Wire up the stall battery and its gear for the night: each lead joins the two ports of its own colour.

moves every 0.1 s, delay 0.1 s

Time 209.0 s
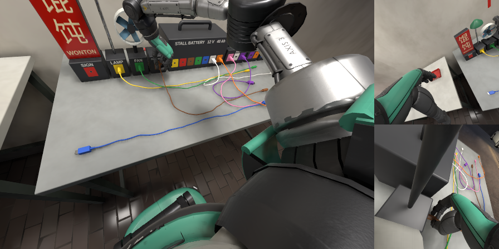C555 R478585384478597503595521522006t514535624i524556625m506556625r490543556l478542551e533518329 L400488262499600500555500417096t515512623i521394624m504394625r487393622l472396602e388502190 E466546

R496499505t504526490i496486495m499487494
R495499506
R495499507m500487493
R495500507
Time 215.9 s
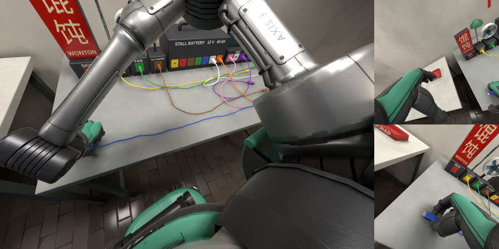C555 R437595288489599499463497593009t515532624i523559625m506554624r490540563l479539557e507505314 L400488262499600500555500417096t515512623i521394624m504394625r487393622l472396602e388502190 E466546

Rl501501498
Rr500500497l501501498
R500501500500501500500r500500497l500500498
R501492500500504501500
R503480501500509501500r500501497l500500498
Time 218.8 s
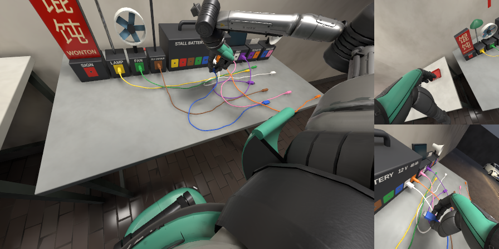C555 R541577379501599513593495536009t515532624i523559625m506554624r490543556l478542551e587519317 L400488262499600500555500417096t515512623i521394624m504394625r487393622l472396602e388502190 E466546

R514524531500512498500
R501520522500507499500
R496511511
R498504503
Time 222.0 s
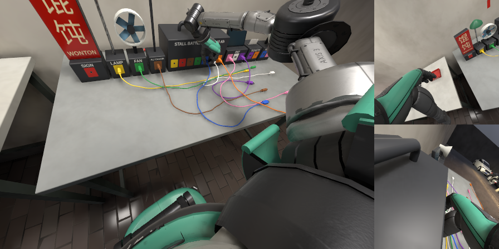C555 R535585409505599512596492528009t514533624i523560625m505555625r490543556l478542551e559521330 L400488262499600500555500417096t515512623i521394624m504394625r487393622l472396602e387502191 E466546

R490500510
hold
hold
hold
hold
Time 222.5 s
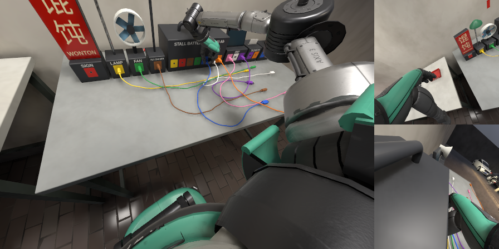C555 R535585410506599512596491528009t512535623i523561625m505556625r490543556l478542551e557522331 L400488262499600500555500417096t515512623i521394624m504394625r487393622l472396602e387502191 E466546

Lr500502500
Li501500500m501500500r500520501l501508504
Li502500500m502500500r501552487l503537506
Lr502563458l507561486
Li502500500r502543447l506555457
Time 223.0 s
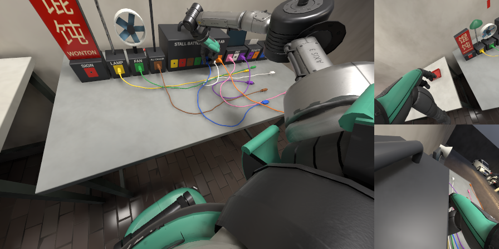C555 R535585410506599512596491528009t512535623i523561625m505557625r490543556l478542551e557522331 L400488262499600500555500417096t515512623i523395624m506394625r488444608l474433608e387502191 E466546

Lr502516459l505528453
Lr501502485
Lr500500498
R491499507t505523491 Lt500498501i500506501m500503500r500500497l500499497
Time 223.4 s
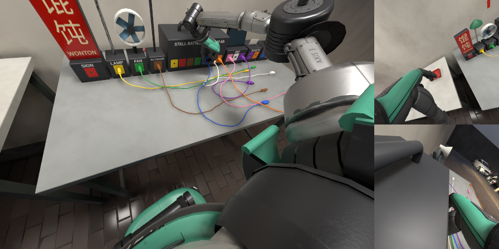C555 R535585410506599512596491528009t512535623i523561625m505557625r490543556l478542551e557522331 L400488262499600500555500417096t515512623i524395624m506394625r490461569l479461561e387502191 E466546

R496500501t505516494i499490497m501491496r500499502l500499501 Lt500492501i500511501m500508500
R501500496t504503499i500498499m501502499r500499504l501498505 Lt500489501i500514501m500512500
R502500495t503494501i500504500m501508500r500497507 Lt500488501i500512500m500512500
R501499496t501493501i500504500m500509500r500498508l500499504 Lt500488500i500511500m500512500
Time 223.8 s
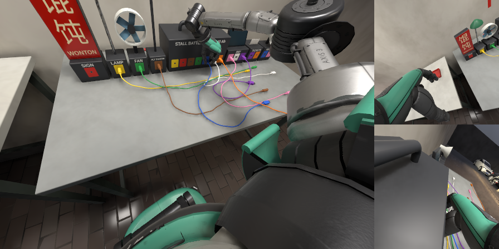C555 R536585408504599513595492529013t515534623i524563626m506559625r490541560l479540555e562521328 L400488262499600499555500417079t515502624i524409626m506405625r490460566l478461560e388502190 E466546

R501494496500500500500t501492501i500503500m500509501r500499505 Lt500488500i500511500m500512500
R503488495t500496500i500502499m500504500r500501503l500500502 L502501501t500488500i500511500m500512500
R505481487t500499500i500500499m500501500r500500501 L506511510501498500500t500488500i500511500m501512500e501498499
R508475477499497500500m500499500r500500501l500500502 L511522522501496500500t500489500i500512500m501512500e500500500
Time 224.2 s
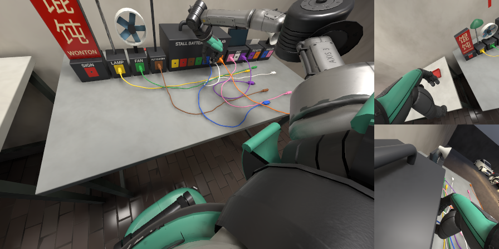C555 R537581405504599513595492529025t515527624i524566625m506567625r490541565l478540557e566519328 L401490264499600500556500417051t515487625i524423626m506420625r490460566l478461560e388502190 E466546

R508466468499490500500i500499500m500499500 L516530530501495500500t500490500i500513500m500512500e499501507
R507459463498483499500 L519536535501494499500t500490500i500506500m500512500e498502515
R504455462498477499500l501499501 L520541539502493499500t500490500i500506500m500505500
R500455464497472498500l501499501 L521544542502493499500t500495500m500505500
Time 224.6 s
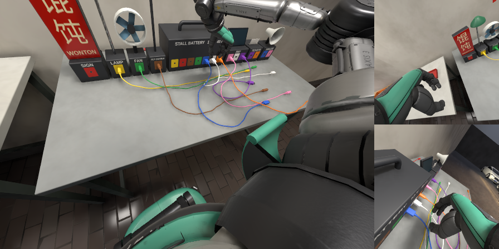C555 R539565391502599513587492549024t515527624i524566625m506566625r490540566l478540559e584516319 L408505278500600501563501422026t515475625i524434626m506434625r490460566l478461560e387503195 E466546

R498457466497470498500 L522546544502492500500t501489497i499509498m500507498r500499499l501500499
R497457468497470498500 L523546545502492500500t500499500i500501500m500502500r500499500l501500500
R498458469497470498500 L523546545502492500500t500490497i499504498m500504498r500500499l500500499e506501539
R498457468497469499500 L523545545502493499500t502479493i499509497m499509496r500500497l500500498e508502540
